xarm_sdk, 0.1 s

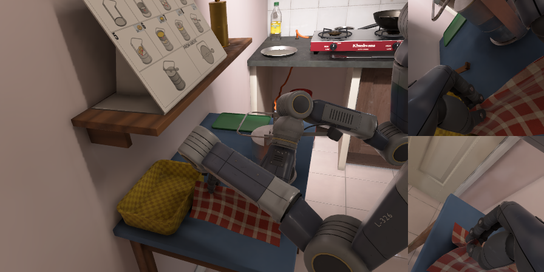R 348 9 82, 6 1 -100, 14 99 1, 0, tips 15 39 123, 23 51 125, 6 50 125, -10 43 56, -22 41 51. L 525 -7 81, 21 -1 -98, -6 100 -2, 0, tips 15 -37 124, 24 -49 125, 5 -47 124, -10 -43 56, -22 -42 51. Base. Camera 270 546 590, 37 -78 -50, -92 -37 -10
right.set_servo_cartesian([348.0, 8.7, 82.0, 179.2, 3.2, 172.0])
right.set_gripper_position(0)
right.move_thumb(15.4, 39.1, 123.0)
right.move_index(23.2, 50.7, 125.2)
right.move_middle(5.6, 49.9, 124.8)
right.move_ring(-9.9, 42.6, 55.8)
right.move_little(-21.7, 41.4, 50.9)
left.set_servo_cartesian([524.5, -6.5, 81.1, -178.8, 11.9, -176.2])
left.set_gripper_position(0)
left.move_thumb(15.0, -36.7, 123.8)
left.move_index(24.2, -48.8, 125.3)
left.move_middle(5.4, -47.1, 123.7)
left.move_ring(-9.7, -42.9, 55.9)
left.move_little(-21.8, -41.8, 51.1)
base.move(0.0, 0.0, 0.0)

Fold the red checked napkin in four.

right.set_servo_cartesian([347.3, -13.6, 112.6, 180.2, 5.4, 176.0])
right.move_thumb(16.7, 55.0, 116.8)
right.move_index(20.6, 40.8, 121.1)
right.move_middle(5.2, 41.1, 119.8)
right.move_ring(-10.2, 42.5, 55.9)
right.move_little(-20.9, 40.6, 51.7)
left.set_servo_cartesian([523.1, -28.3, 111.9, -177.6, 18.1, -179.9])
left.move_thumb(17.3, -55.9, 116.8)
left.move_index(20.5, -38.6, 121.1)
left.move_middle(5.0, -40.2, 120.1)
left.move_ring(-9.8, -43.1, 55.8)
left.move_little(-21.4, -41.8, 51.1)
